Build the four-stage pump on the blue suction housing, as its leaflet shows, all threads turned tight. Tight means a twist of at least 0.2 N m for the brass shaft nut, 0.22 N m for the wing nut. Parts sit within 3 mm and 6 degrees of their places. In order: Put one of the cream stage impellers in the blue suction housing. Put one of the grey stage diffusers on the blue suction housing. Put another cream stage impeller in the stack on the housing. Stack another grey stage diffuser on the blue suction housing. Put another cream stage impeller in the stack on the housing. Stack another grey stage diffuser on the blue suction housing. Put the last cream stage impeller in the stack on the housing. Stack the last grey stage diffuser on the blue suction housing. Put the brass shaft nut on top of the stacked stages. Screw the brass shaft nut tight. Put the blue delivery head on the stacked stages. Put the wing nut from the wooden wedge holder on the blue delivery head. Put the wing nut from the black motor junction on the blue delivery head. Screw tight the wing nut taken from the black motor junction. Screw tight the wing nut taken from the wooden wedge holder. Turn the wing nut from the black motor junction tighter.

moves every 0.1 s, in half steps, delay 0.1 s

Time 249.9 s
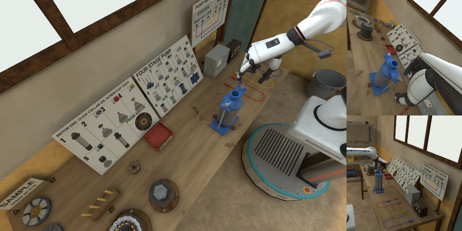C556 R578631378495600501400495504046t522520677i522613678m509562605r486557594l470555585e716563361

R502502501
R503518499
R506532501
R517528510498500499500
R532514517
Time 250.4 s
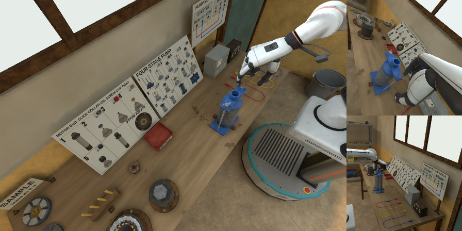C556 R578636378495600500400495504046t522520677i522613678m509562605r486557594l470555585e716563361

R541504506500500500500
R542500486
R532498471
R517498459i501496500
R492498456i502496501
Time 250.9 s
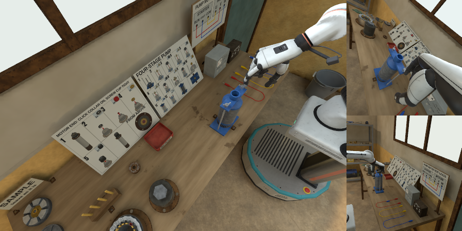C556 R587637376494600500400494505047t522520677i520615678m509562605r486557594l470555585e725565359

R473498463
R460500481
R458502500i501503500
R467500524i500504500
R479498539i500505500
